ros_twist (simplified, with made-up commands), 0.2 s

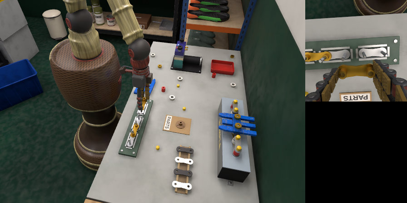R 406 -298 921, 1 0 -100, 8 100 1, 62. Base. Camera 562 -970 1623, -11 69 -72, 99 16 0

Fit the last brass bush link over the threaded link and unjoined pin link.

twist: {linear: {x: -0.011, y: -0.018, z: -0.002}, angular: {x: 0.00, y: -0.02, z: 0.02}}
gripper: {position: 0.053}
cmd_vel: {linear: {x: 0.000, y: 0.000}, angular: {z: 0.00}}
